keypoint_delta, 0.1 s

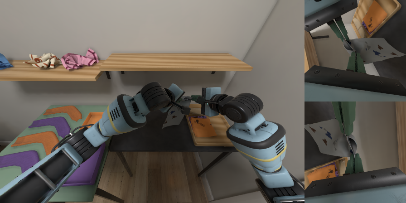R 205 320 382, -29 50 82, -6 -86 50, 3. L 126 318 365, 57 57 59, -57 80 -22, 3. Base. Head 0 42. Camera 597, 0 67 74, 100 0 0

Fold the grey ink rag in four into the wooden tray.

R505481507509504501505496504 L508486510496508494503502496 B500500500
